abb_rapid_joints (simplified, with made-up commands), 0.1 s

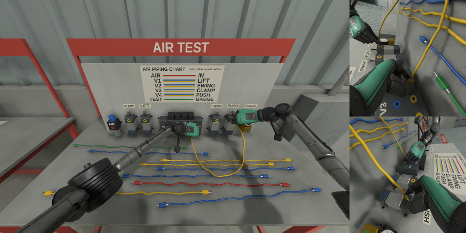R joints 48 43 -21 65 89 -65 -114, 654 -350 1006, 73 -2 -69, 1 100 -1, 1, tips 14 36 123, 17 58 125, 7 45 63, -10 42 56, -22 42 51. L joints 59 0 -57 50 57 -36 -72, 658 -101 909, 67 -1 -74, 1 100 -1, 2, tips 18 -34 123, 17 -57 125, 7 -45 63, -10 -43 56, -22 -42 51. Torso joints 319. Base. Head 0 30. Camera 112 -1 1396, 84 0 -54, 0 -100 0
T_ROB_R: MoveAbsJ [47.5,42.8,-21.0,64.9,89.1,-64.7,-114.2], v10, fine, tool0;
T_ROB_R: g_MoveTo 0.8;
T_ROB_R: Set_thumb [13.7,35.6,123.1];
T_ROB_R: Set_index [16.8,57.8,124.7];
T_ROB_R: Set_middle [6.6,45.0,62.8];
T_ROB_R: Set_ring [-10.4,42.5,56.1];
T_ROB_R: Set_little [-22.0,42.1,51.1];
T_ROB_L: MoveAbsJ [58.7,0.4,-56.6,50.1,56.7,-36.3,-72.1], v10, fine, tool0;
T_ROB_L: g_MoveTo 1.7;
T_ROB_L: Set_thumb [17.8,-34.4,123.3];
T_ROB_L: Set_index [16.9,-56.9,124.7];
T_ROB_L: Set_middle [6.6,-45.3,62.9];
T_ROB_L: Set_ring [-9.9,-43.1,55.9];
T_ROB_L: Set_little [-21.7,-41.9,51.1];
Set_torso [318.6];
Set_base [0.0,0.0,0.0];
Set_head [-0.1,29.8];

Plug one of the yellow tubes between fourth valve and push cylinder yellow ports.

T_ROB_R: MoveAbsJ [50.8,40.5,-22.0,59.4,88.4,-65.0,-116.8], v300, fine, tool0;
T_ROB_R: g_MoveTo 0.0;
T_ROB_R: Set_thumb [18.2,63.7,110.0];
T_ROB_R: Set_index [21.8,29.4,110.3];
T_ROB_R: Set_ring [-10.6,42.8,55.9];
T_ROB_R: Set_little [-21.7,42.1,51.2];
T_ROB_L: MoveAbsJ [59.3,-1.1,-56.2,45.7,58.1,-32.9,-76.2], v200, fine, tool0;
T_ROB_L: g_MoveTo 0.0;
T_ROB_L: Set_thumb [18.1,-62.2,111.0];
T_ROB_L: Set_index [21.9,-28.5,110.2];
T_ROB_L: Set_middle [6.6,-45.3,63.0];
T_ROB_L: Set_ring [-10.0,-43.4,55.7];
T_ROB_L: Set_little [-21.4,-41.9,51.1];
Set_base [-0.2,0.0,0.0];
Set_head [0.1,29.7];
